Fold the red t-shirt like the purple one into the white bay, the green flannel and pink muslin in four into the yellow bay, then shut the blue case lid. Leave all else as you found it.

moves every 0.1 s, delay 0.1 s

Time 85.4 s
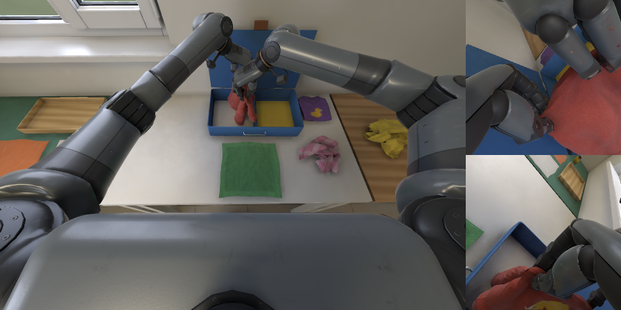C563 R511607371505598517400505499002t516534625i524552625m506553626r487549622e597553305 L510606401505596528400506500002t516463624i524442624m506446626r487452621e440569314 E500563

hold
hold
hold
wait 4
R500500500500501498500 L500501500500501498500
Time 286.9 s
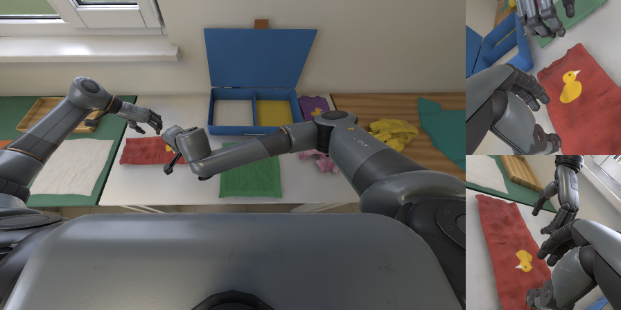C563 R449625324488599512429483569045t516516623i526577625m506578625r485577621e563579310 L414632350500600500401500489045t517484623i526422625m506422625r485422621e382575266 E500563

hold
hold
R496500500500496499500t500499500i500501500m500501500r500501500 Lt500501500i500499500m500499500r500499500
R490500500499492498500t500497500i500503500m500504500r500504500 Lt500503500i500497500m500497500r500497500
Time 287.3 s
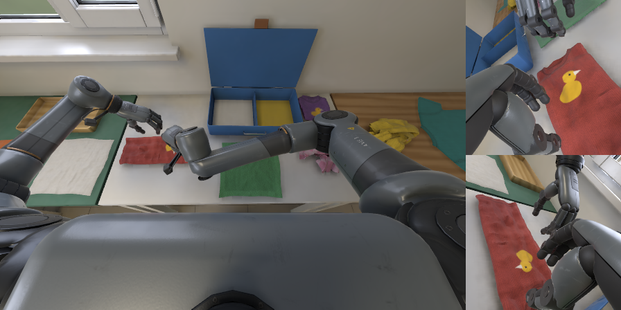C563 R448625324488599512429483568045t516516623i526577625m506578625r485577621e563579310 L414632350500600500401500490045t517484623i526422625m506422625r485422621e382575266 E500563

R484502500498489498500 L501501500500501500500
R481503501498486497500 L501502500
R480505501498484496500i500501500 L502503500500502500500r500499500
R480506501498484496500i500501500 L502504500
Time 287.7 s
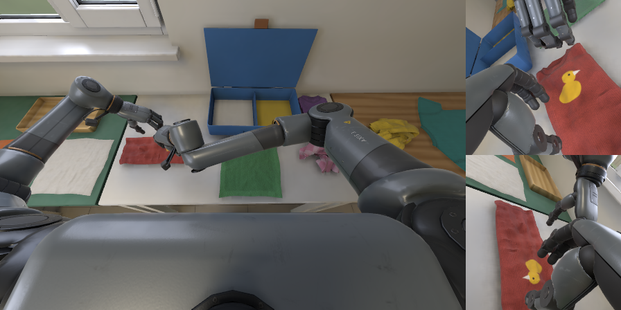C563 R441626324491599507417488554051t516513623i527580625m506581625r484581621e558575312 L415632350500600500400500491051t517487623i527419625m506419625r484420621e382575266 E500563

R480507500498484496500 L502504501500501500500
R480508500498484496500e477482505 L503505501500501500500
R481509501498484497500e476481504 L503506500500501500500
R481509502498484497500 L503506500500501500500
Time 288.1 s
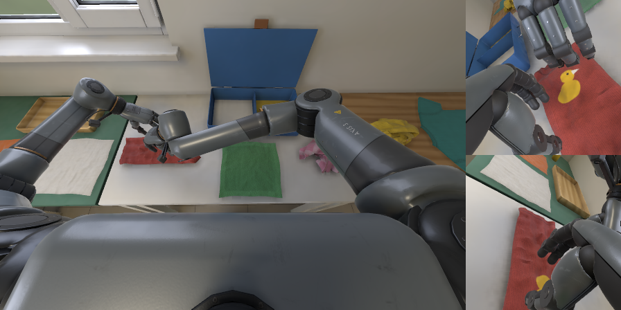C563 R432630324496600502405495531052t516513623i527581625m506581625r484581621e548568315 L416635350500600500400500493051t517487623i527419625m506419625r484419621e383576267 E500563

R481511501498485497500 L503506500500502500500
R482512500499486497500 L503507501500502500500
R483516500500488499500 L504510501500502500500
R484519501500490500500 L505511500500502500500
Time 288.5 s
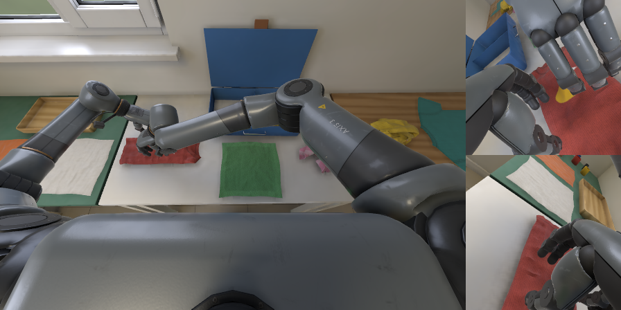C563 R424635324500600500400500509052t516513623i527581625m506581625r484581621e536562314 L417638350500600500400500495051t517487623i527419625m506419625r484419621e384577268 E500563

R487517501500492500500 L504509500500502500500
R490513501500494500500 L503507501
R495507500 L502504500500501500500
hold
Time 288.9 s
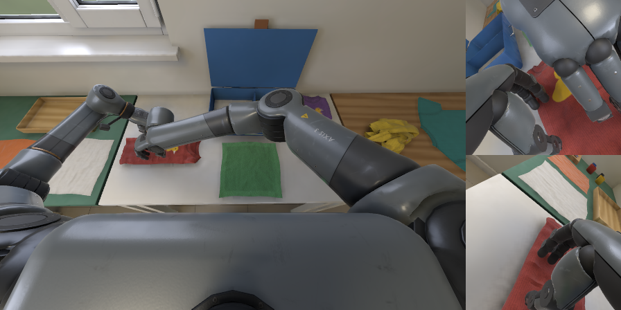C563 R419642324500600499400500498052t516513623i527581625m506581625r484581621e527565310 L419642350500600500400500498051t517487623i527419625m506419625r484419621e385579270 E500563

hold
L500500500
hold
R500502500 L500501500
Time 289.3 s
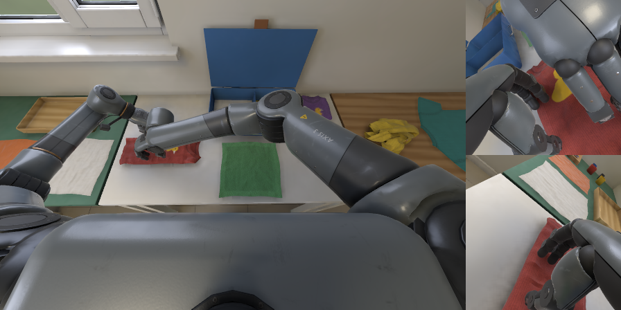C563 R419642324500600500400500498052t516513623i527581625m506581625r484581621e526565310 L418642350500600500400500498051t517487623i527419625m506419625r484419621e385579270 E500563

R500504500 L500504500
R500507500 L500508500
R500510500 L500510500
R500512499 L500512499
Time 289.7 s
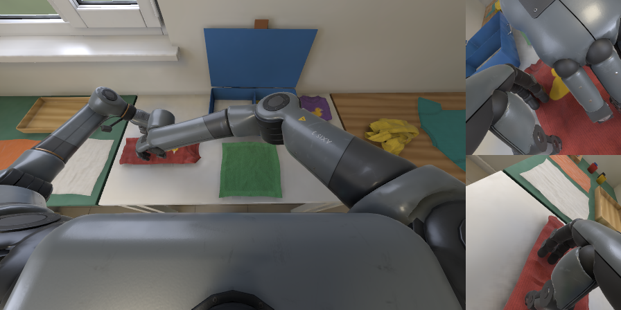C563 R419645324500600500400500498052t516513623i527581625m506581625r484581621e526566309 L418645350500600500400500498051t517487623i527419625m506419625r484419621e386580270 E500563

R500513500 L501513499
R500511500 L500511500
R501509500 L500509500
R501506500 L501506500
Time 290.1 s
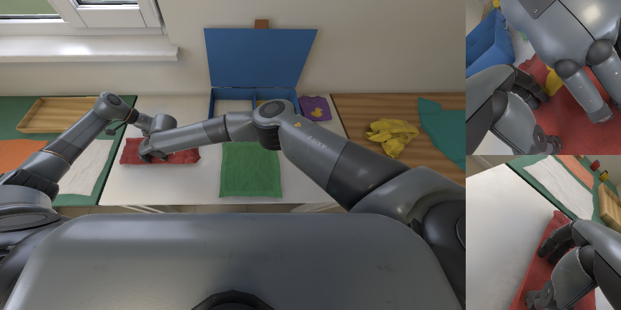C563 R419650324500600499400500498052t516513623i527581625m506581625r484581621e524569307 L418650350500600500400500498051t517487623i527419625m506419625r484419621e387582271 E500563

hold
Lm500499500
Rm500499500 L499502500t500501500
Rt501499501 Li500499500
hold
Lm500499500
Lm500498500
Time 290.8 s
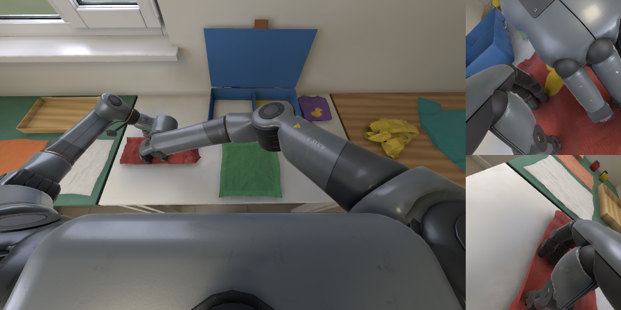C563 R419650325500600500400500499052t517513624i527581625m506581625r484581621e524570307 L418650351500600500400500498051t517487623i527419625m506420624r484419621e388582271 E500563

Li500499500
Rt500504500i500495500m500495500r500495500 Lt500495500i500505500m500504500r500505500
hold
Rm500495500r500495500 Lm500504500r500505500
Rt500504499i500495500m500495500r500495500 Lt500496500i500505500m500504500r500505500
Rt500504499i500495500m500495500r500495500 Lt500496500i500505500m500504500r500505500
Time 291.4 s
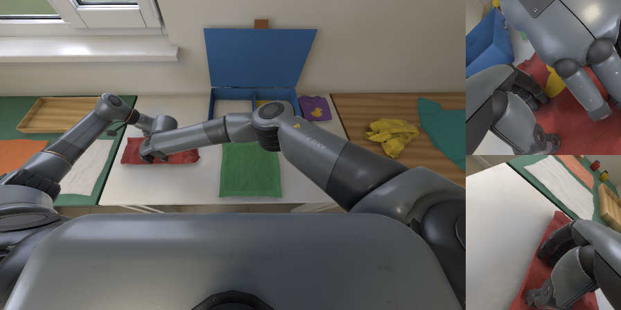C563 R419650324500600500400500499046t517515624i526577625m506577624r485577621e524570307 L418650351500600500400500498044t517483623i526423625m506423624r485424621e388583271 E500563

Rt500505500m500495500r500495500 Li500505500m500504500r500505500
Rt500504500i500495500m500495500r500495500 Lt500496500i500505500m500504500r500505500
Rt500504500i500495500m500495500r500495500 Lt500496500i500505500m500504500r500505500
Rt500505500i500495500m500495500r500494500 Lt500496500i499505500m500504501r500505500
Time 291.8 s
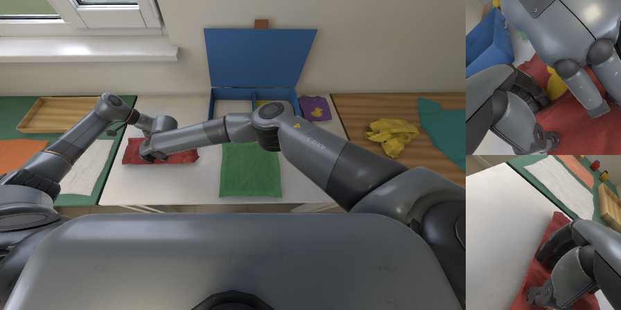C563 R419650324500600500400500499037t517518624i526572625m506571624r485571621e524570307 L419650351500600500400500498036t517480624i526428625m506427624r485430621e388582271 E500563

Rt500505500i500495500m500495500r500494500 Lt500496500i499506500m500504501r500505500
Rt500505500i500495500m500495500r501494500 Lt500496500i499506500m500504500r500505500
Rt500505500i500495500m500495500r501494500 Lt500495500i499506500m500505500r500506500
Rt501506500i500495500m500495500r501494500 Lt500495500i499507500m500505500r500506500
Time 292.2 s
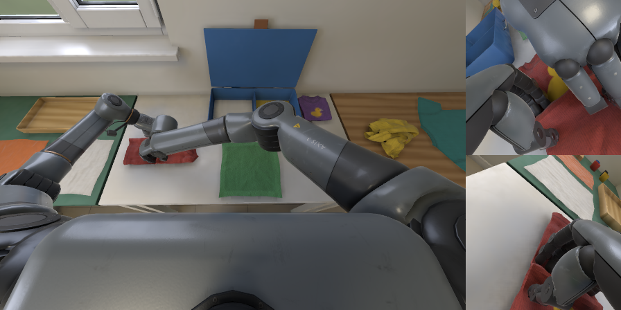C563 R419650325500600500400500499027t516522624i525567625m506566624r486564621e524570307 L419650351500600500400500498027t517476624i525433625m506432625r486436621e388582271 E500563

Rt501506500i500495500m500495500r501494500 Lt500495500i499507499m500505500r500506500
Rt501506500i499495500m500495500r501494500 Lt500495500i499507499m500505500r501506500
Rt500506500i499494500m500495500r501494499 Lt500495500i499507499m500505500r501506500
Rt500507500i499494500m500495500r501494499 Lt500495500m500505500r501506500
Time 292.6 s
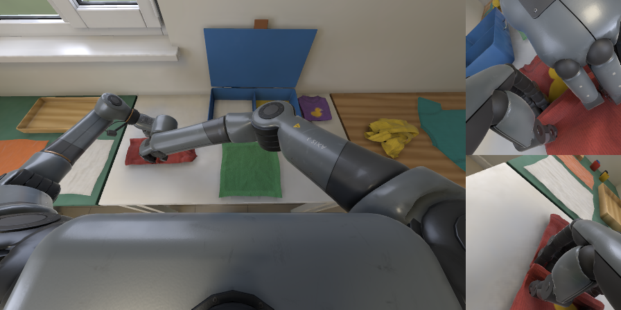C563 R419650325500600500400500499017t517527624i525561625m506560624r487557622e524570307 L418650351500600500400500498015t517471624i525440625m506438624r487443621e388582271 E500563

Rt500507500i499494500m500495500r501494500 Lt500494500i500505500m500505500r501506500
Rt500508499i499493499m500495500 Lt500494500i499505500m500505500r501506499
R500503500t501509499i499493499m500495500r500495500 Lt500493500i499506500m500505500
Rt501504499i499493499m500494500 Lt500492499i499508499m500506500
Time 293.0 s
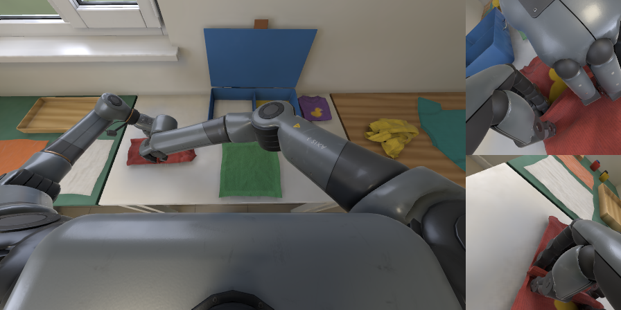C563 R419650325500600500400500498007t516531625i524555625m506555625r487551622e524570307 L418650351500600500400500498007t517468624i524444626m506443625r487450621e388582271 E500563

Ri499493499m500494500 Lt500496499i499508498m500506500
Rt502513497m500497498 Li500505499m500507499
Rt503526492i499489495m500494496 Lt501487497i499508498m500504498
Rt505537486i499483492m500492494 Lt502475492i499513495m500506496
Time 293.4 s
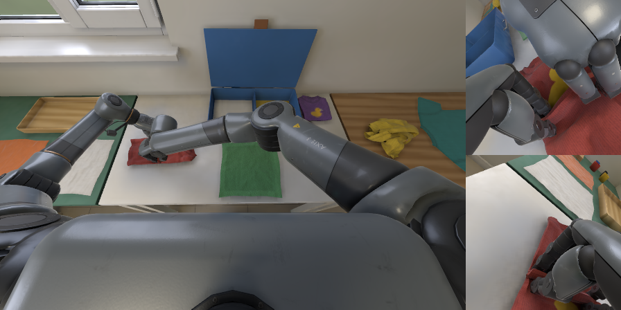C563 R418650325500600500400500498005t516529625i524551625m506551626r487549622e524570307 L419650351500600500400500498005t516469625i524447626m506447626r487453621e388582271 E500563

R501503501500500500500t506539484i498481491m500490495 Lt504464485i498519491m500509494
Lt505462483i498522490m500511494
Lm500511494
Ri498480491m500489494
Rt506537483
Rm500488494
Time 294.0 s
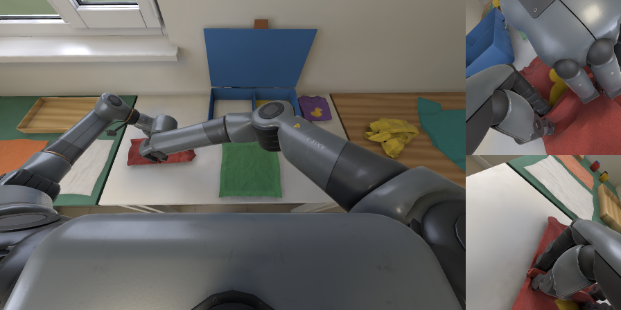C563 R419650325500600500400500498003t515533625i524552625m506553625r487550622e524570307 L418650351500600500400500498002t516465625i524447626m506446625r487453621e387582271 E500563

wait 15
R501498500e500494503 L499497500
R501491500 L499491500
R500483500 L500482501
R500476500 L500475501
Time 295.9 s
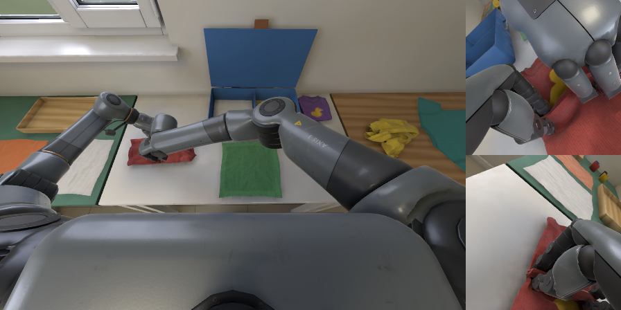C563 R419648324500600500400500498003t515533625i524552625m506552625r487550622e525568308 L419648350500600500400500498002t516465625i524447626m506446625r487453621e387582270 E500563

R501473499 L500473500
R500473499 L500474500
R500475500 L500474500
R500475500 L500474500
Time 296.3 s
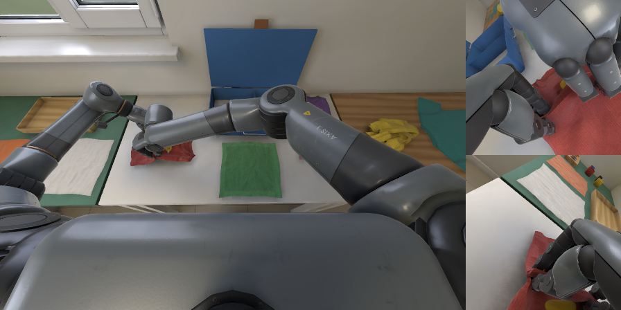C563 R419637324500600500400500498003t515533625i524552625m506552625r487550622e527563311 L418637350500600500400500498002t516465625i524447626m506446625r487453621e384577270 E500563

R500474500 L500474500
R500474499e503484505 L500474501
R501474500 L501474501501500500500
R501474501501500500500 L501474501
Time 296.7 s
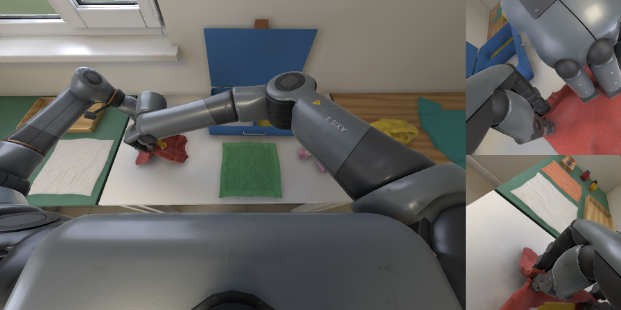C563 R419626324500600500400500498003t515533625i524552625m506552625r487550622e529556314 L418626350500600500400500498002t516465625i524447626m506446625r487453621e382572269 E500563

R502473502502500500500 L502474502501500500500e498494501
R503473503 L503473504502500500500
R504473505501500500500 L504473505502500500500
R504475505502500500500 L505475506
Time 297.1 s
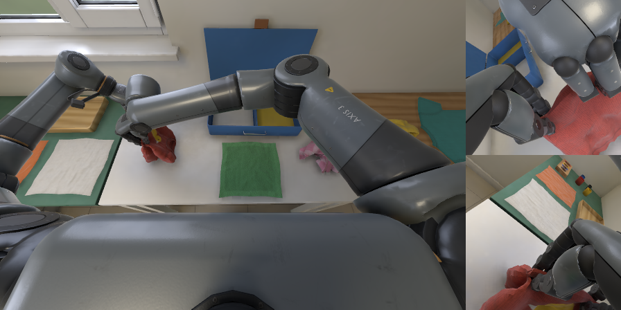C563 R420614325500600502400500498003t515533625i524552625m506552625r487550622e532550316 L419614351500600502400500498002t516465625i524447626m506446625r487453621e381569269 E500563

R505476506 L505476507501500500500
R506478506502500500500 L505478507502500500500
R507480507502500499500e507485502 L507480508503500500500
R508481509503500500500 L509481509503500500500
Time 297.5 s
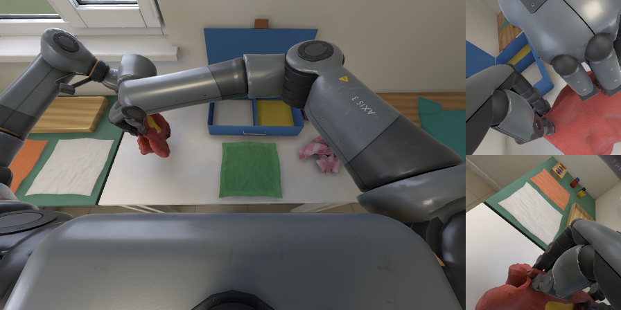C563 R422603328499600505400500498003t515533625i524552625m506552625r487550622e535545317 L421603354500600505400500498002t516465625i524447626m506446625r487453621e380565272 E500563

R511482511503500500500 L511483511503500500500
R514484513503500500500 L514484514503500500500
R517486516503500500500 L516486516504500500500
R517487516503500500500 L517488517504500500500
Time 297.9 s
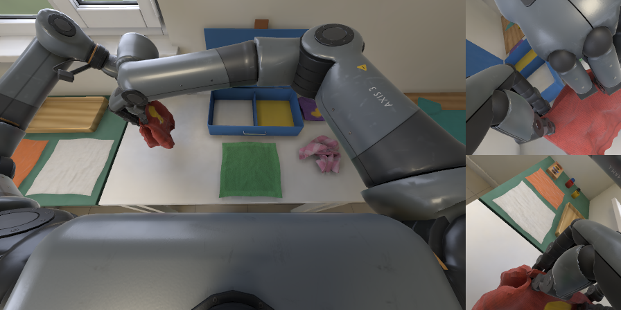C563 R427596333500600510400500498003t515533625i524552625m506552625r487550622e540540318 L426595359500600509400500498002t516465625i524447626m506446625r487453621e382564276 E500563

R514490514503500500500 L515490514
R511493510 L510493510502500500500
R506497505 L505497505
hold
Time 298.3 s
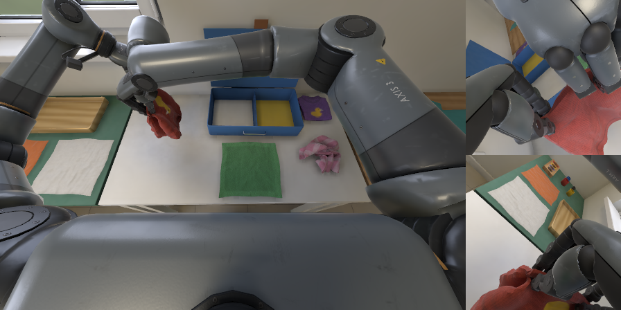C563 R433591340499599513400499498003t515533625i524552625m506552625r487550622e545538319 L432591365500599513400500498002t516465625i524447626m506446625r487453621e385563282 E500563

hold
hold
hold
hold
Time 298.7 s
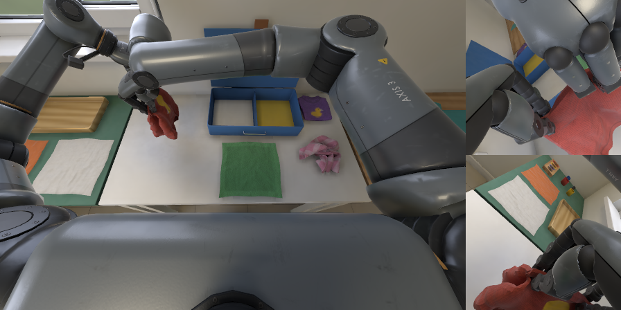C563 R433591340499599513400500498003t515533625i524552625m506552625r487550622e546538319 L433591366500599514400500498002t516465625i524447626m506446625r487453621e385563282 E500563

hold
hold
hold
hold
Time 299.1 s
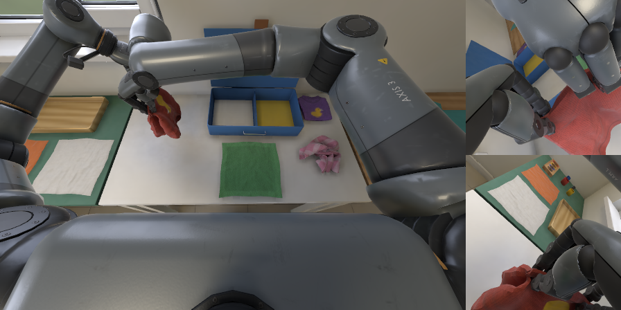C563 R433591340499599513400500498003t515533625i524552625m506552625r487550622e545538319 L433591366500599514400500498002t516465625i524447626m506446625r487453621e385563282 E500563

hold
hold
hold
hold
